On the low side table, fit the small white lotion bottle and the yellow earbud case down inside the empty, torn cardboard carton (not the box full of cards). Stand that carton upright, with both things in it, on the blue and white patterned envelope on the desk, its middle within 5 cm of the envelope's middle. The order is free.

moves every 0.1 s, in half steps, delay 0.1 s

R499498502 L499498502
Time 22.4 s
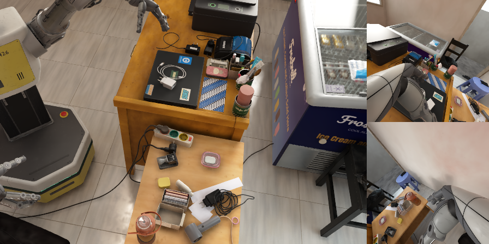C553 R403715352561558555539538416104t509490633i525612635m507613635r489613631e283714343 L481704517526563427415479452104t509510633i525388635m506387635r489387631e430635468

Li499500500m500502500
Li497500500m499521498r499511501
Li494500500m498547484r499545493
Li493500500m500559458r500564468
Lm501543453r501555443
Li497500500m502519466r502526449
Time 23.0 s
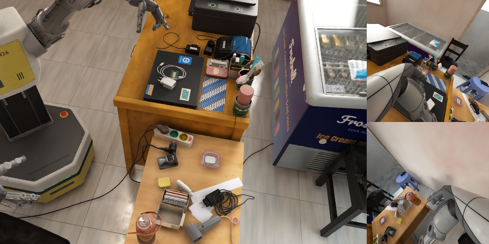C553 R403715352561558555539538416104t509490633i525612635m507613635r489613631e283714343 L481703517526564427415479452078t509510633i518387634m505444608r487443614e430635468

Lm501504486
Lm500501493r500500492
Lm500500495r500500497
L500498500
L501494496504498498500e499516473
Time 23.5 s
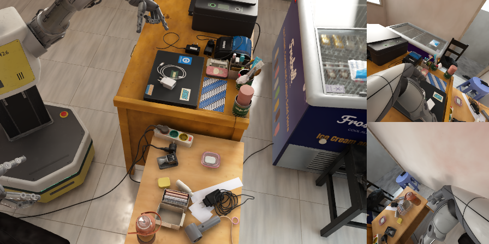C553 R403715352561558555539538416104t509490633i525612635m507613635r489613631e283714343 L481703517526564427415479452074t509510633i516388634m506453581r489457572e430635468

L507486485513498497500e498536443
L513480469519498495500e496558414
L518480453526498493500e493584390
L521486437530502491500e486610379
L521498421532506493500e479634378
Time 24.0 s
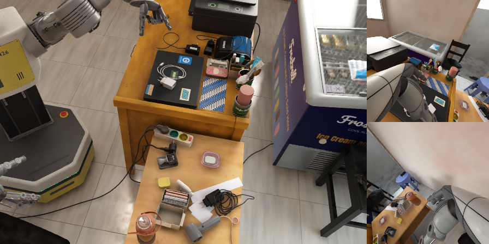C553 R403715351561558555539538416104t509490633i525612635m507613635r489613631e283714343 L485700507530576442415493448074t509510633i516388634m507453581r489456571e429653445

L520512407531508494500e472652386
L515528401527512496500e464656400
L507542404523514498500e459650424
L501548418518514500500e458634444
L498544436513512500500e461602462
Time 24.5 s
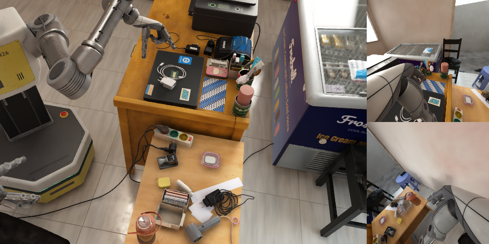C553 R403715351561558555539538416104t509490633i525612635m507613635r489613631e283714343 L488708484527587459410507456074t509510633i516388634m507453581r489456571e421685424

L498532459507508501500e473568480
L497514482e486536491
L498502496500502500500
hold
hold
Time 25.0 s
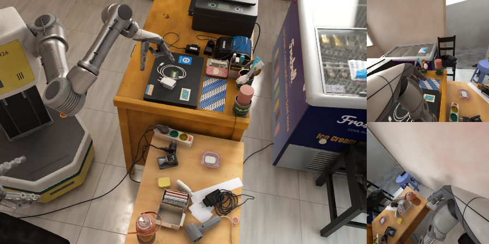C553 R403715351561558555539538416104t509490633i525612635m507613635r489613631e283714343 L488713476525589462408509461074t509510633i516388634m507453581r489456571e415701419

hold
hold
hold
L499498504
R499498502
L499498504
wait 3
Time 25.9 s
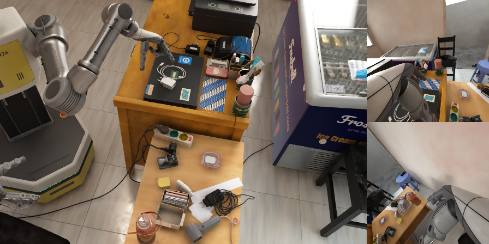C553 R403715351561558555539538416104t509490633i525612635m507613635r489613631e283714343 L488713476525589462408509461074t509510633i516388634m507453581r489456571e416700419

hold
L502498501500502500500
L504492495501506498500
L507484485504512495500
L508474475505520491500e497504497
L510466466507526488500e498504499
L513460456510534482500e496498499
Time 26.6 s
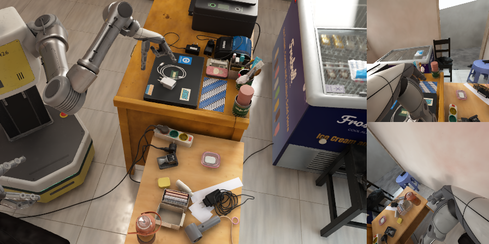C553 R403715351561558555539538416104t509490633i525612635m507613635r489613631e283714343 L489710473525589462406513470074t509510633i516388634m507453581r489456571e416700419

L513450446512540479500e496496499
L511440439516546474500e496494499
L508432428520554470500e496492499
L504424420523560462500e496492499
L501420415525564458500e500494500
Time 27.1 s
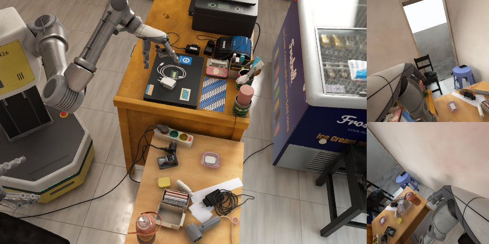C553 R403715351561558555539538416104t509490633i525612635m507613635r489613631e283714343 L493696457529589465407535512074t509510633i516388634m507453581r489456571e415698419

L502424413523562457500e504500501
L506436417519556458500e512506505
L514452426511550462500e520516507
L527470436500542469500e532528511
L536484444492534475500e540542515
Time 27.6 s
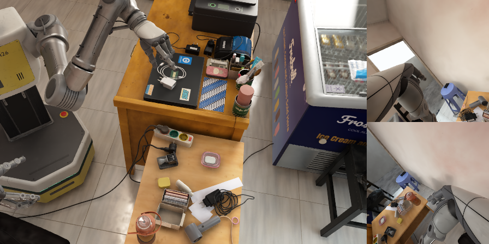C553 R403715351561558555539538416104t509490633i525612635m507613635r489613631e283714343 L495677434543583464445555563074t509510633i516388634m507453581r489456571e418697420

L541494448486530483500e544550519
L540502452485528487500e549558522
Re503504500 L536506454483530489500e551564529
L529510456482534490500e550564534
L520514460481536495500e551568539
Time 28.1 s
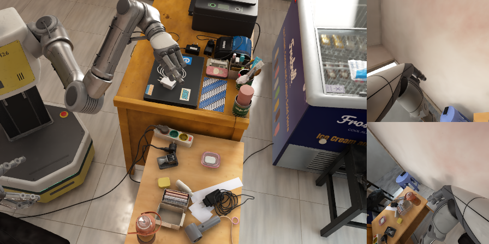C553 R403715351561558555539538416104t509490633i525612635m507613635r489613631e283714343 L505676418542572445475568569074t509510633i516388634m507453581r489456571e430710426

L511518465483538496500e548570542
L503520468483540499500e548572548
L492508475486538507500e557564560
L477482481498522522500e562556572
L468464476510498532500e559536573
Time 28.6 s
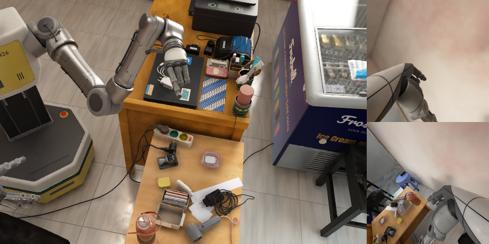C553 R403715351561558555539538416104t509490633i525612635m507613635r489613631e283714343 L506679407520564425499576565074t509510633i516388634m507453581r489456571e444727438

L461466465517484535500e550520565
L459484453519478534500e545512561
L461506444519474534500e543514564
L460522448516470534500e544512573
L455522470511468530500e548502584
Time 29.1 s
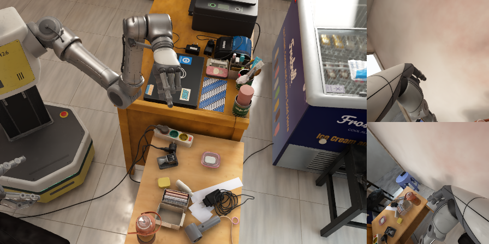C553 R403715351561558555539538416104t509490633i525612635m507613635r489613631e283714343 L496675397507579439468560574074t509510633i516388634m507453581r489456571e458731456

L445516501505468525500e552492600
L433518518502470520500e551480610
L429530514504472517500e546460608
R499498502 L440542497511476515500e535438589
L465544479517478511500e524422564
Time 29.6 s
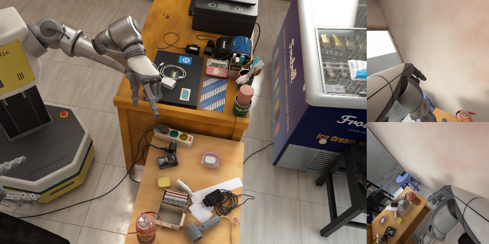C553 R403715352561558555539538416104t509490633i525612635m507613635r489613631e283714343 L479684395507586449435543562074t509510633i516388634m507453581r489456571e473723487

L486542473518478510500e515412538
L490546471519478508500e506420518
L483552470519480508500e498430496
L476558472520480507500e494436485
L478558482520476507500e491438480
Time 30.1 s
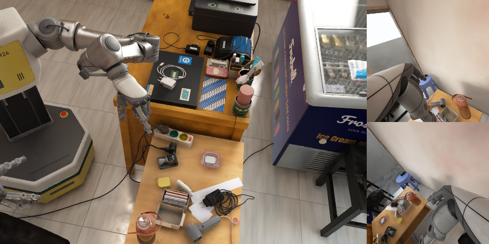C553 R403715351561558555539538416104t509490633i525612635m507613635r489613631e283714343 L475697388509593465421528555074t509510633i516388634m507453581r489456571e475705491

L488556493519474503500e490444481
L499550502516472500500e489444485
L509546510514470499500e487446487
L517540520514470496500e488450490
L525536526512470495500e488456493
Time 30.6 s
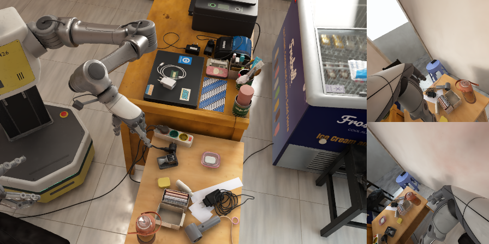C553 R403715351561558555539538416104t509490633i525612635m507613635r489613631e283714343 L474712387513598484409518536074t509510633i516388634m507453581r489456571e472689488

L528528531509468492500e487456494
L532522534506470492500e487458497
L533516538506470492500e487460497
L536512541506472489500e487464497
L535508539505474488500e487468497
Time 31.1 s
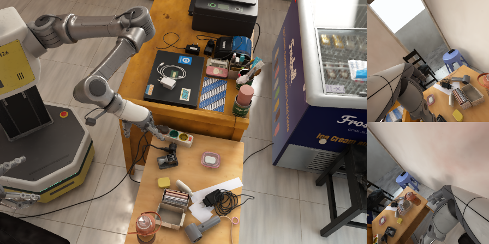C553 R403715351561558555539538416104t509490633i525612635m507613635r489613631e283714343 L482720396522598497403522510074t509510633i516388634m507453581r489456571e469677488

L532506540503476490500e488472498
L531502541502476491500e490474500
L529498537502478491500e490478500
L524498533502482491500e491482498
L520498529502484491500e493486499
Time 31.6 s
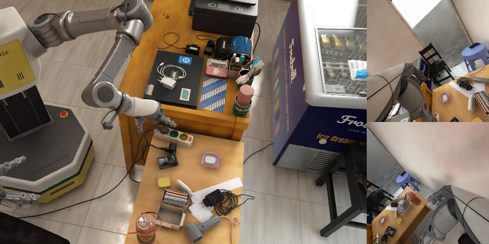C553 R403715352561558555539538416104t509490633i525612635m507613635r489613631e283714343 L492722407530595506406531489074t509510633i516388634m507453581r489456571e466669489

L518496525501488493500e494488498
L513496521501490496500e494490498
L510496516501492496500e497494497
L505496509e498498493
L501498506500498500500e498498493
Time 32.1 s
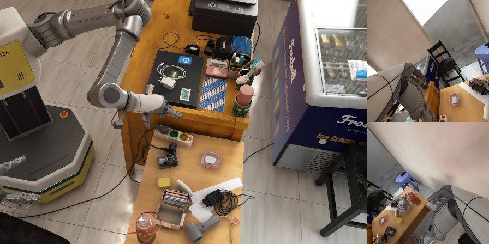C553 R403715351561558555539538416104t509490633i525612635m507613635r489613631e283714343 L497722413535593510409536479074t509510633i516388634m507453581r489456571e464665490

L499498504500498500500
L499498502
hold
hold
hold
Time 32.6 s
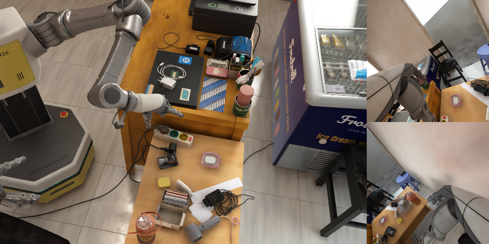C553 R403715351561558555539538416104t509490633i525612635m507613635r489613631e283714343 L498721414535593511410537478074t509510633i516388634m507453581r489456571e464665490

hold
L497498500
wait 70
L495512472496508502500t501497501i500505501
L493528440489518504500t501493501i500509501
L493540421486522504500t502490501i500511501
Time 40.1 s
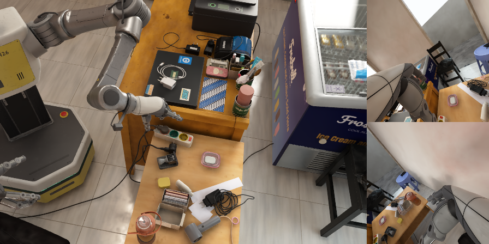C553 R403715352561558555539538416104t509490633i525612635m507613635r489613631e283714343 L497724409534594507408535481071t509509633i516391635m507453581r489456571e464665489

L491544414485524506500t502489500i500511500
L490546411482526506500t502491500i500510500e504534461
L490548411481528507500t502491500i500511500e502534463
L491552414481530507500t502491500i500511500
L491554417481530507500t502490500i500511500
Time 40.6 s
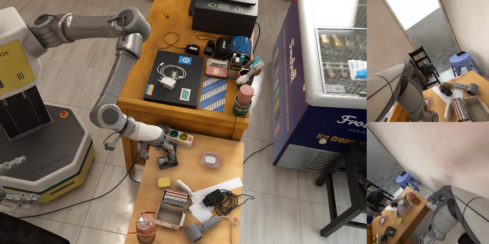C553 R403715351561558555539538416104t509490633i525612635m507613635r489613631e283714343 L495737385528595487404528498047t511493634i516408635m507453581r489456571e465673479

L493562424479530506500t502490500i500511500
L495570431479530506500t502490500i500511500e511560481
L498582443482526506500t502491500i500511500e509564479
L500592459486518504500t501493500i499505500e508572481
L500600469489514504500t501493500i499505500e505576478
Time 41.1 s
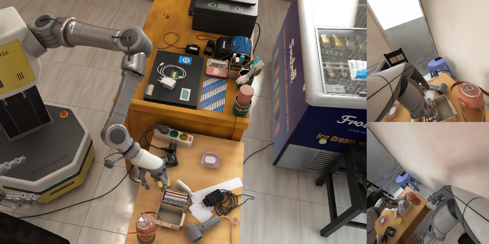C553 R403715351561558555539538416104t509490633i525612635m507613635r489613631e283714343 L493756365516593467404523518024t514479634i517425636m507453580r489456571e467687473

L502600476492510504500t502492500i500504500e500576474
L503588481494508501500t501491498i502513497m500500499r500500499e498570477
L503570490t500501500i500502500m500500499r501500500e497558485
L503540497497502500500t500500501m500501500e498536490
Lt500495499i500503499m500501500e498514496
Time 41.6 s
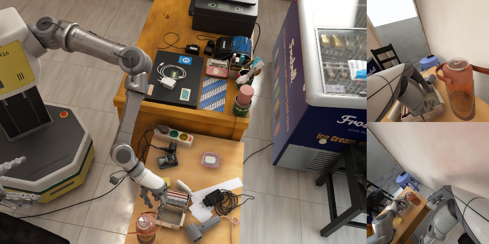C553 R403715351561558555539538416104t509490633i525612635m507613635r489613631e283714343 L494780359512592463406522524012t515471633i517433635m507453580r489456571e467704468

Lt502477493i503521492m500500497r500500497
Lt500499500i499498500m500499500r499500500
hold
Li498486504m500500502
L500506500t499507501i499492501
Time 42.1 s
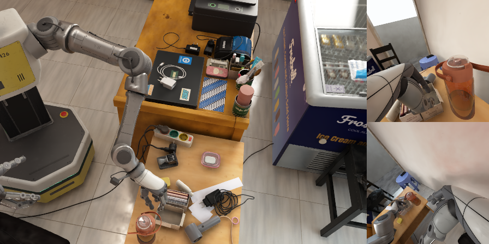C553 R403715351561558555539538416104t509490633i525612635m507613635r489613631e283714343 L494780359512592462406522524010t515468634i516431635m507452580r489457571e467706468

L500520497t499504500
L501530496
L503528497498498499500
L503518500
L499508502
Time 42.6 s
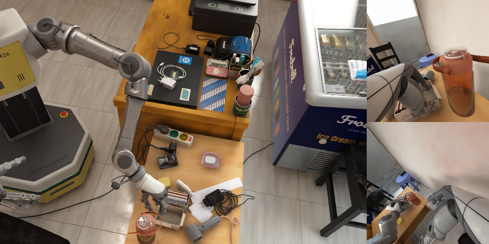C553 R403715351561558555539538416104t509490633i525612635m507613635r489613631e283714343 L494787358512592462405523523016t515472634i516427635m507453580r489456571e467711466

L499498502500500500500
hold
hold
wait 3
L502498501
hold
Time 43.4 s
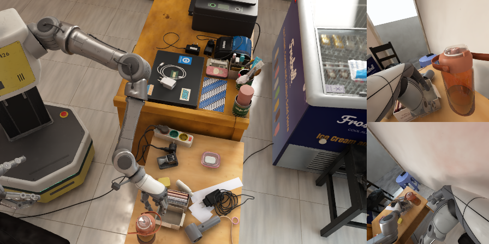C553 R403715351561558555539538416104t509490633i525612635m507613635r489613631e283714343 L494787358512592462405522523016t515472634i516427635m507453580r489456571e467711466

L499498502
hold
L499500502t500498500i500501500
L499516502t500497500
L500536500t501493499i501506499m500500498r500500498e492524488
L500540500t500498500i500502500m499500500r501500500
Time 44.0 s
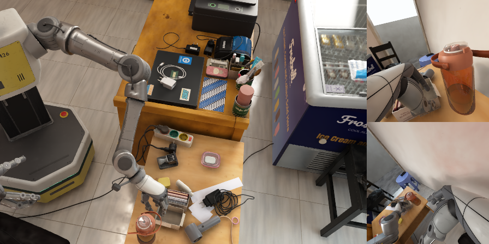C553 R403715351561558555539538416104t509490633i525612635m507613635r489613631e283715343 L495791358512592462405522523012t515469634i516429635m507453580r489456571e466713465

L499534502t500499500m500500501
L497518503t500496499i500504499m500500499r500500499
Lt500502500i500499500m500500501r500500501
Lt500498500i500503500m500500499r499500500
Lt499502501i499498501m500500501r500500501
Lt501498501i500502501
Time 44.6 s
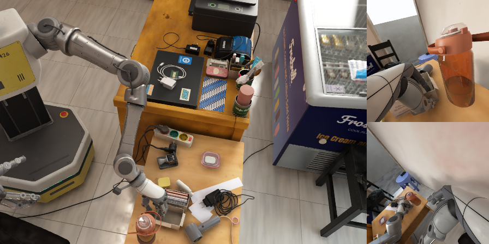C553 R403715351561558555539538416104t509490633i525612635m507613635r489613631e283715343 L494796358512592462405522523009t516467634i517431635m507453579r489457571e466717464

Lt500497500i500504500
Lt501496500
Lt501496500i501506500
Lt501496500
Li501505500
Lt500496500i500506500
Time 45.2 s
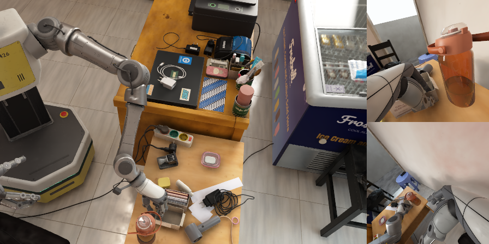C553 R403715351561558555539538416104t509490633i525612635m507613635r489613631e283715343 L494796358512592462405522523001t516462634i517437636m507453580r489456571e466717464

hold
Lt500496501i500505500
Lt501496500
Lt500497499i501505498
Lt501493497i502510497m500500498r500500498
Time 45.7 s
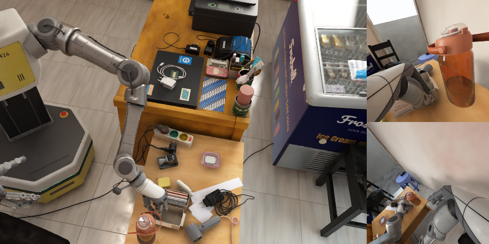C553 R403715351561558555539538416104t509490633i525612635m507613635r489613631e283715343 L494795358512592462405522523000t517459635i517442636m507453580r489456571e466717464

Lt501489495i502513495m500500496r500500497
Lt501489496r500500497
L500492500t501487496i502512496m500500497r500500497
L500468500t501487496m500500497r500500497
L500438503t501488496m500500497r500500497e503458503
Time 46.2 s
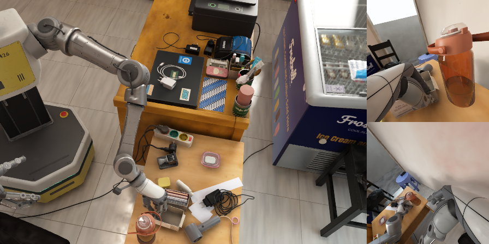C553 R403715351561558555539538416104t509490633i525612635m507613635r489613631e283715343 L494795358512592462405522523000t517459634i518444636m507453576r489456568e466717464

L501410506e507440511
L501396511t501488496m500500497r500499497e507434516
L508398528e512436533
L516404547500498500500t501487496i501510496m500500497r500499497e514438548
L522422568500494500500t501487496m500500497r500499498e517450561
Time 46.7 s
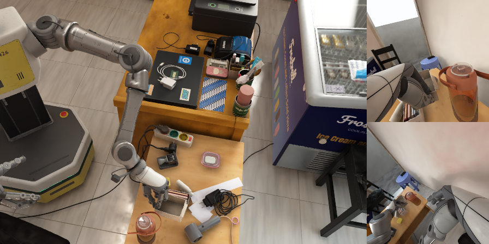C553 R403715351561558555539538416104t509490633i525612635m507613635r489613631e283714343 L496773361513591461405523523000t517459634i518445635m507453571r489456563e468701470

L528436583500492500500e517456571
L533454592500492500500t502486495i501508497m500499498r500499499e516466578
L536468597500492500500e513476584
L537478603502492501500e511482584
L537484603503492500500e507486586
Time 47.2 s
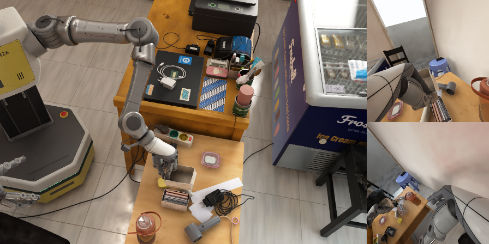C553 R403715351561558555539538416104t509490633i525612635m507613635r489613631e283714343 L505757386516591462404523516000t517461635i518447635m507452568r489454561e473688497

L537488603501492498500e502488585
L537490603500492500500
L534490603500492500500
L534490603500492500500
L535490602500492500500
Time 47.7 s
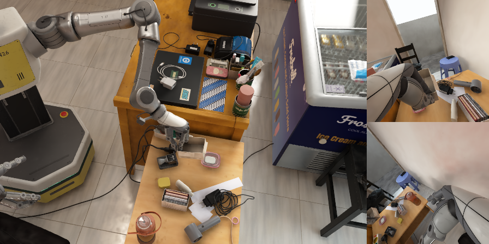C553 R403715352561558555539538416104t509490633i525612635m507613635r489613631e283714343 L514754411519591463403524510000t517461635i518447635m507452568r489454561e473686517

L535488602501492498500e481490576
L535488602501492498500t503485495i501507498m500499500r500499499
L535488602500492500500
L535490602500492500500
L535488602500492500500
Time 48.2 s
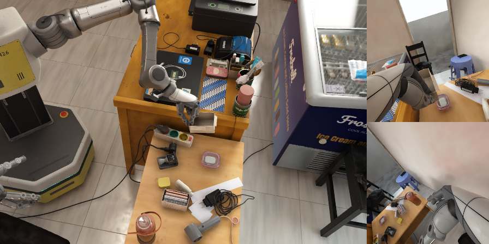C553 R403715352561558555539538416104t509490633i525612635m507613635r489613631e283714343 L524752439522591465403524502000t517460635i518446635m507451568r489453560e467684540

L535488602501492498500
L535488602501492498500
L535492602500492500500
L535494602500490500500
L533502601501490498500
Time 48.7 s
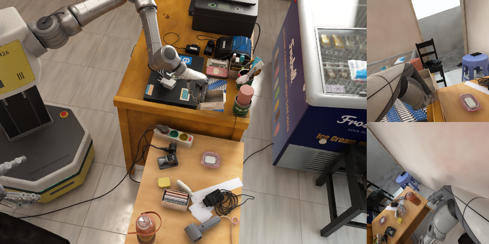C553 R403715352561558555539538416104t509490633i525612635m507613635r489613631e283714343 L534750467525591466403524495000t517460635i518446635m507451568r489453560e458684559

L530510595501492498500
L524524574500492500500
L516532550500494500500
L506524524
hold
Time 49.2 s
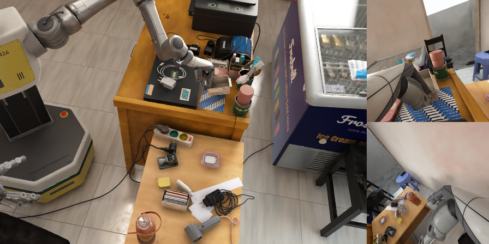C553 R403715352561558555539538416104t509490633i525612635m507613635r489613631e283714343 L543756490527591469404525488000t517460635i518446635m507451568r489453560e452683567

hold
L497496500
hold
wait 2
L496496499
Lt504485495i501507498
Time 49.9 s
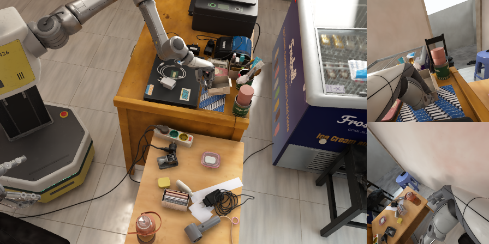C553 R403715352561558555539538416104t509490633i525612635m507613635r489613631e283714343 L543756490527591469404525488000t517460635i518446635m507451568r489453560e452683567

hold
hold
hold
L497500503500500510500
L496502505502500520500
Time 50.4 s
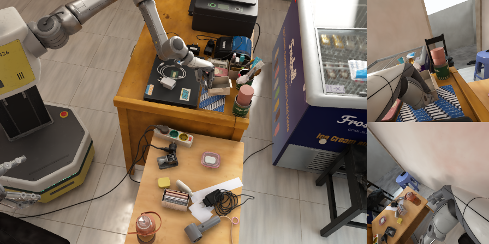C553 R403715352561558555539538416104t509490633i525612635m507613635r489613631e283714343 L543756490527591469404525488000t517458634i518444636m507451568r489453560e452683567

L495510503502500520500
L493518502501500514500
L496526502501500508500
L499528502
L500518500
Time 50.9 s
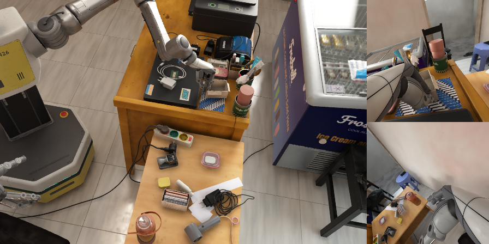C553 R403715352561558555539538416104t509490633i525612635m507613635r489613631e283714343 L541761491514594470401510488000t517458634i518444636m507451568r489453560e453683565

L497504500t503490497i501508498
Lt501497499i500502499
Lt500501500i500499500
hold
Lt500500499
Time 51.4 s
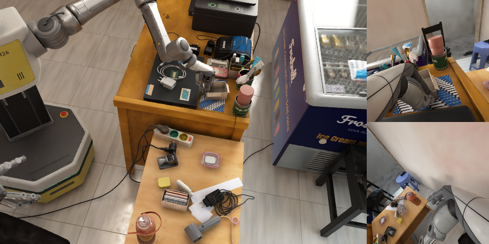C553 R403715352561558555539538416104t509490633i525612635m507613635r489613631e283714343 L541763490514594470401510488000t517460635i518445635m507451568r489453560e454684564

Li499497500
Lt500501499i499494500
Lt499505500i498483501m500501503r500501503
Lt499507500i498484498m500502507r500503506
Lt499505500i499489498m500502508r500503508
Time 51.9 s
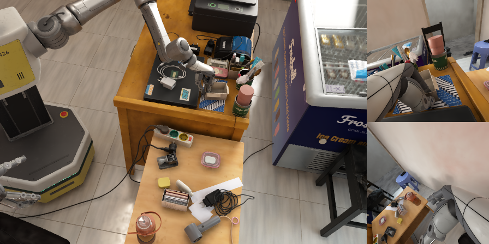C553 R403715352561558555539538416104t509490633i525612635m507613635r489613631e283714343 L541763491513594470401510488003t516464634i517437637m507452570r489454561e454684564

Lt500501500i500499499m500502505r500502507
Lt500498500i500503501m500501504r500501505
Lt500497501m500500502r500500503
Lt500498500m500499504r500500502
Lm500499502
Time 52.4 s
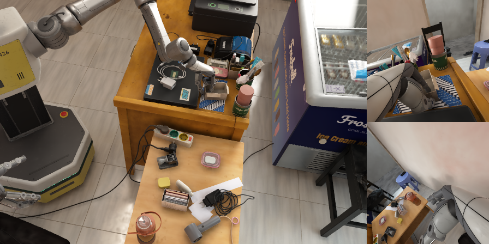C553 R403715352561558555539538416104t509490633i525612635m507613635r489613631e283714343 L541763491513594470401510488006t516466634i517433635m507454578r489457570e454684564

Lm500499502
hold
hold
L497466500
L495436496503502500500t500502500i500498500
L485434474513510497500
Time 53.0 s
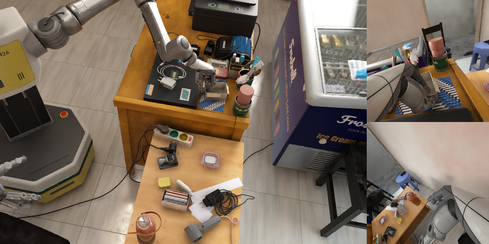C553 R403715352561558555539538416104t509490633i525612635m507613635r489613631e283714343 L541759491514594470401510488005t516465634i517434635m507453580r489457571e453683565

L473450449521520497500t500502500
L466472435527524496500t499504500i499496500
L464490434528524495500t500502500i500498500
L464502434528524495500t499505500i499495500
L462508432528526495500t500501500i500498500
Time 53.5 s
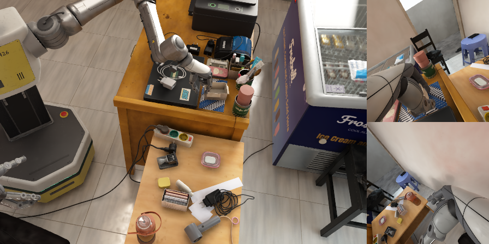C553 R403715352561558555539538416104t509490633i525612635m507613635r489613631e283714343 L534751477513598488402514510011t515469634i517430635m507453580r489457571e456683561

L462510432528526495500t499504500i499495500e533498444
L461514434529526496500t500501500i500498500
L461512431528526495500t499505500i500495500
L461518431527526496500t500502500i500499500
L458518429525526495500t499504500i500496500
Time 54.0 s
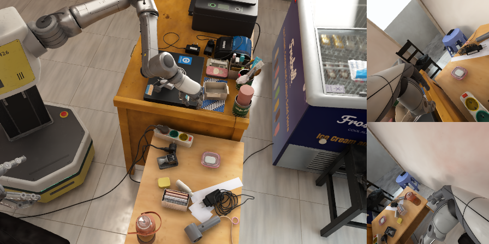C553 R403715352561558555539538416104t509490633i525612635m507613635r489613631e283714343 L524755459518598511408513537018t515473634i516425635m507453580r489457571e464683547

L456518427525528492500t500501500i500499500
L456518425523528491500t499505500i500495500e525502422
L453520422522530492500t500502500i500499500
L451520421519532493500t499504500i500496500
L450522419518532491500t500501500i500499500
